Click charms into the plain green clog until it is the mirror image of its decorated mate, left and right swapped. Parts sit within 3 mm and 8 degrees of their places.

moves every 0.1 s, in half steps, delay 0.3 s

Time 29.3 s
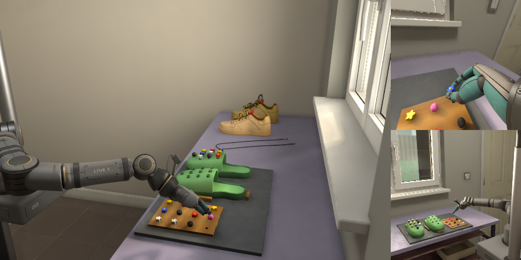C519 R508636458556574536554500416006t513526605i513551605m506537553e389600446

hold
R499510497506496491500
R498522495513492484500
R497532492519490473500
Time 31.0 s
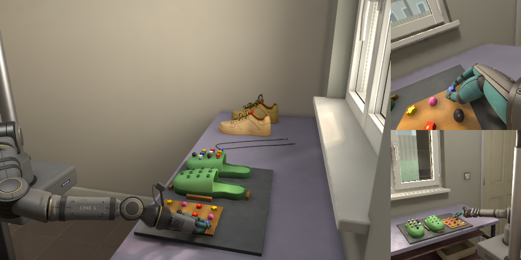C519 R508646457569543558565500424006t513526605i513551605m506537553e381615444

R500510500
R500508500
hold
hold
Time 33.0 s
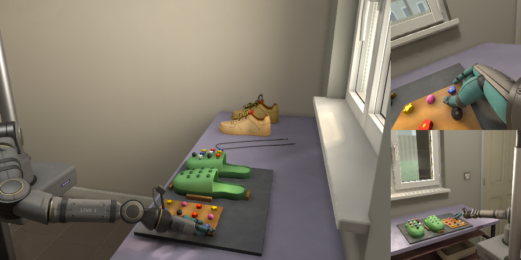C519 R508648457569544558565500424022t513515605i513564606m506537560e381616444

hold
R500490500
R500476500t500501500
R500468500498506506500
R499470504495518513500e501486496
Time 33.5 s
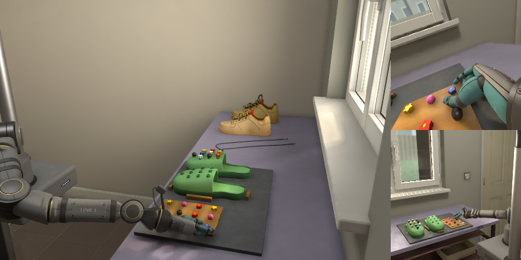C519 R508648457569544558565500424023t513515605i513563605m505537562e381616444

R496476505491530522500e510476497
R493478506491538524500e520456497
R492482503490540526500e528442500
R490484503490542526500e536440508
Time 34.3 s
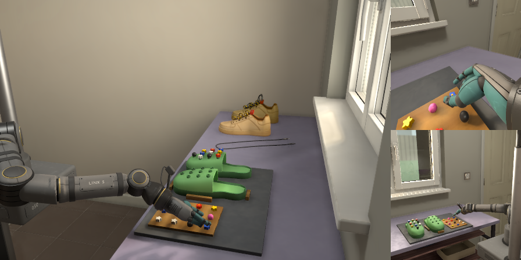C519 R507642457572561534540504408022t513515605i513564605m505537562e385607443

R488498504492538527500
R490502505491534522500
R492506503493526517500
hold
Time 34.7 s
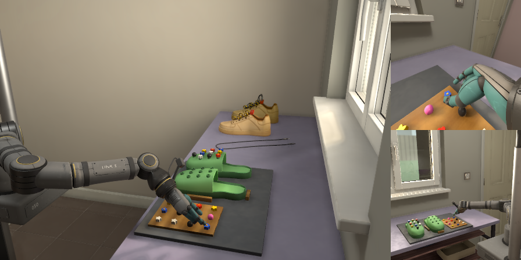C519 R504641457567573513517503401022t513515605i513564605m505537562e392601448

hold
hold
hold
hold
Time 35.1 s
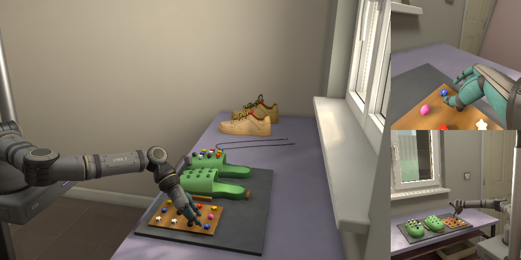C519 R503642457561579502503500400022t513515605i513564605m505537562e399599454

R511510498500502500500t500505500i500496500
R523522501500506500500
R527532502500508500500t500505500i500496500
R521532502500508500500t500505500i500496500
R511522500t500505500
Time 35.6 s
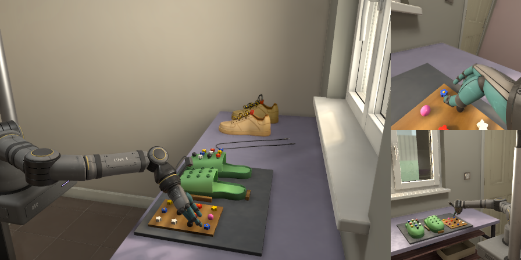C519 R504643457561579501502500400019t513517605i513562605m505537562e399599454

Ri500496500
Rt500504500i500496500
Rt499504500
Rt499505500i500496500
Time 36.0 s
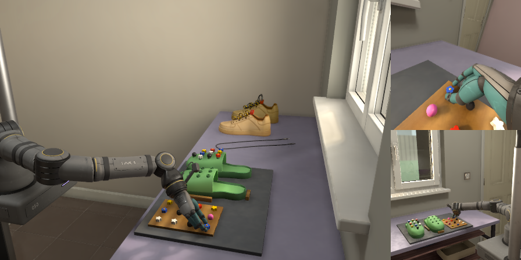C519 R507647457561579499498500400012t513523605i513558605m505537562e403601460

Rt499505499i500496500
Rt499506499i500496500
Rt500503499i500499500
Rt500506498i500495498m500500499
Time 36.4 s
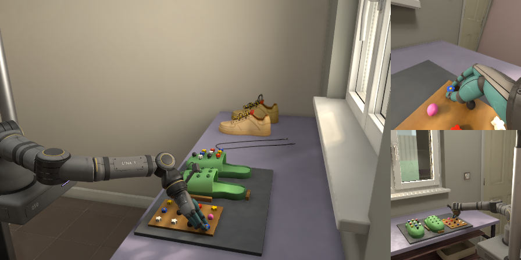C519 R507647457561579499498500400006t513526605i513554605m505537562e403601460

R501500498t500505499i500496499m500500497
R501500496
Rt500505499m500500497
hold
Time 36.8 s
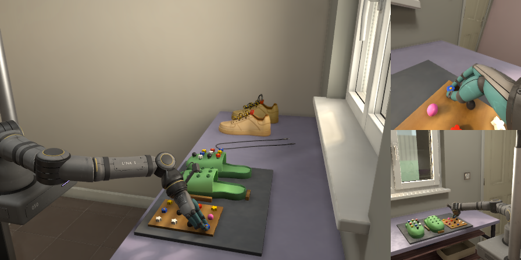C519 R507647457561579499498500400004t513528605i513553605m505537561e403601460

R501500498t501507498i501496499m500500498
Rt501508498m500500498
Ri501495498m500500498
R501492498t501509497i501493498m500500497
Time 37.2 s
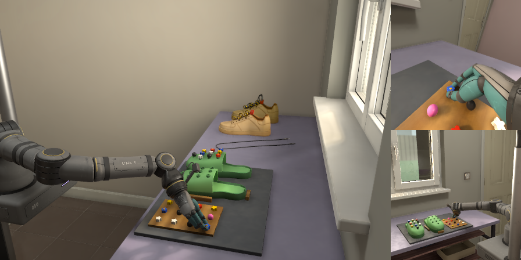C519 R507647457561579499498500400005t513527605i513552605m505537558e403601460

R501480498t501510497
R501474498m500500498
R499480497t500506498i500495498
Rt500504499i500496499
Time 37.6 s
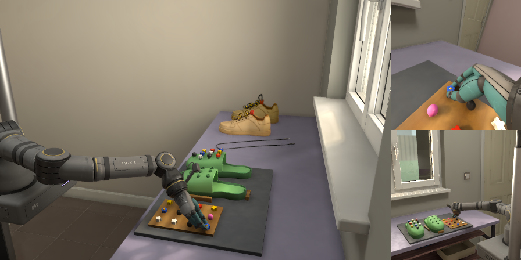C519 R507647457561579499498500400004t513528605i513552605m505537556e403601460

Rm500500501
Rm500500502
hold
hold
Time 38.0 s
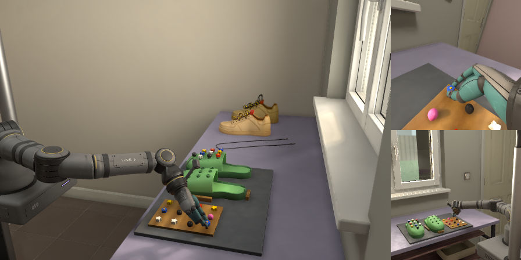C519 R507644457561579499498500400004t513528604i513553605m505537554e403599460

hold
R499498502
hold
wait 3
R498484499e497500497
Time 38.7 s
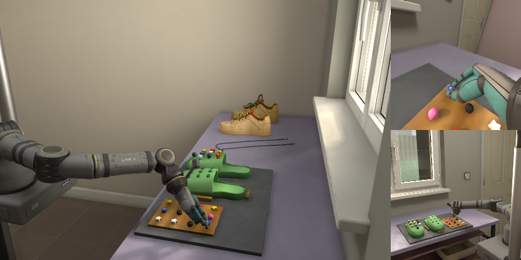C519 R507644457561579499498500400004t513528605i513553605m505537556e403599460

R499468504e499494497
R501452524500496500500
R504446549500492500500
R505446579499488502500
R507448597499488502500
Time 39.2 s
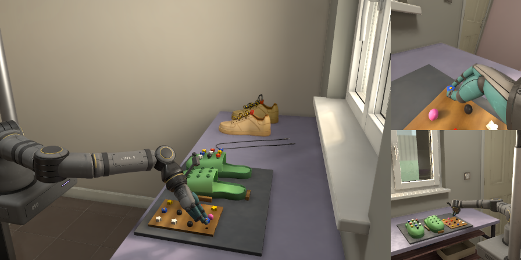C519 R507641458561579499498500400004t513528605i513553605m505537556e403599460

R507452608499488502500e524484537
R508458611500488500500
R508464612502486501500
R509466613502486501500
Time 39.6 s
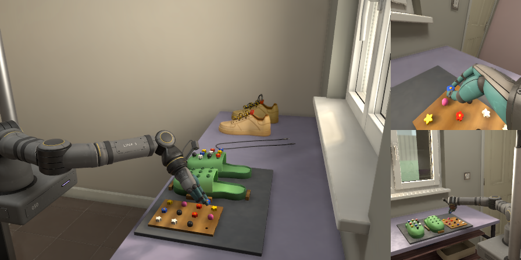C519 R508632471560580502504500400004t513528605i513553605m505537556e405595462

R508472612500486500500
R508480606500488500500e523494556
R505494586500488500500
R504506562501490503500
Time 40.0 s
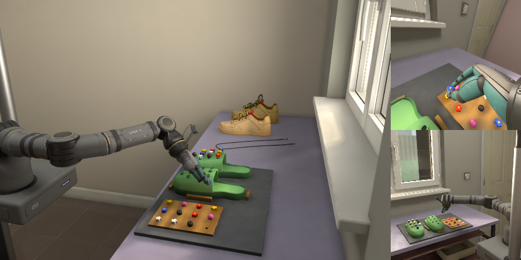C519 R509626490559580507512500401004t513528605i513553605m505537556e409592470

R502510533500492500500
R500508515
R500504504500498500500
hold
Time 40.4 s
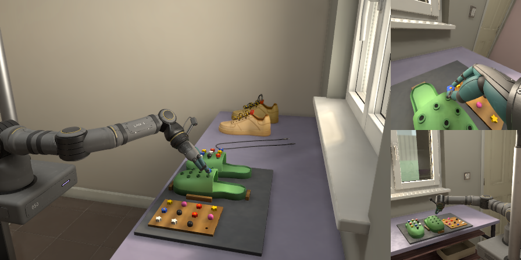C519 R510625504558581511518500402004t513528605i513553605m505537556e412591478

hold
R499498497
hold
hold
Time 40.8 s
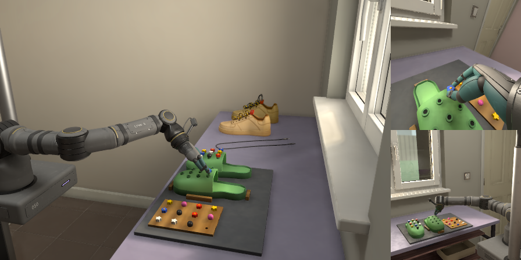C519 R510626506558581512520500402004t513528605i513553605m505537556e413592479

R499500497
R499504497
R499510497
R499512497
R499510497
hold
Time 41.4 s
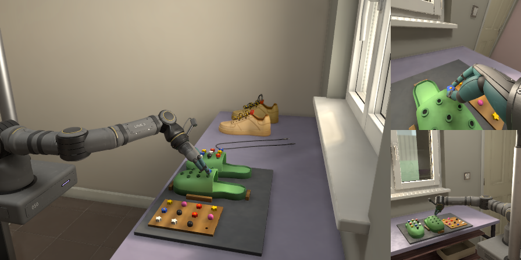C519 R510627505558581512520500402004t513528605i513553605m505537556e413592479

hold
hold
Rt499505499i501493498
R499502497t499506499
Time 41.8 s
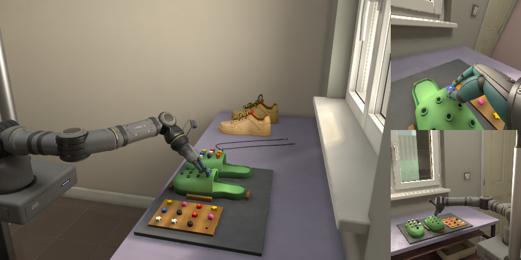C519 R510628505558580512520500402004t513528605i513553605m505537556e412592478

Rt499507498i501492498m500500499
Rt500509498i501492498m500501498
Rt500509497
Rm500501498
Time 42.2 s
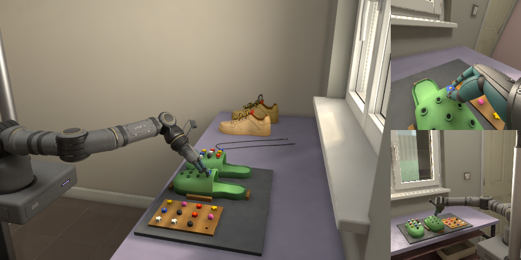C519 R510628505558580512520500402004t513528605i513552605m505537556e412592478

hold
hold
R501496498
R500490500t500507498i501494498
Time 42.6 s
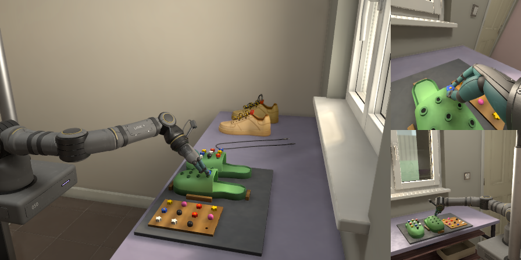C519 R510628505558580512520500402004t513528605i513552605m505538554e412592478

R500488500t500504499i501496499m500499501
Rm500499502
R498498499m500499503
R498502499i500496499
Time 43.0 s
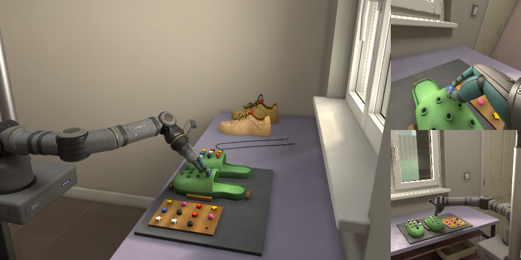C519 R510628505558581512520500402004t513528605i513552605m505538553e412592478

R499506497
R501510498
hold
hold
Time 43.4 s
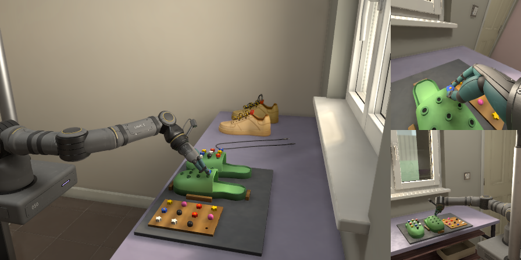C519 R510627505558581512520500402004t513528605i513553605m505537556e412592478

hold
R498500499501500498500t500503499i500497499m500500501
R498500499501500496500t500501500i500499500
Rt500499500i500501500m500500499
Rt500499500i500501500m500500499
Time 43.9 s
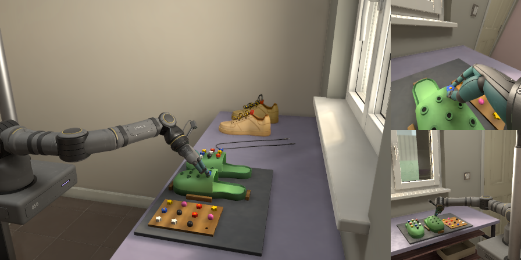C519 R510628505558581512520500402004t513528605i513553605m505537556e412592478

Rt500498500i500502500
R501496498t500497500i500503500
R500486500t500493500i500506500m500500501
R498474506t500490500i500509500m500500502
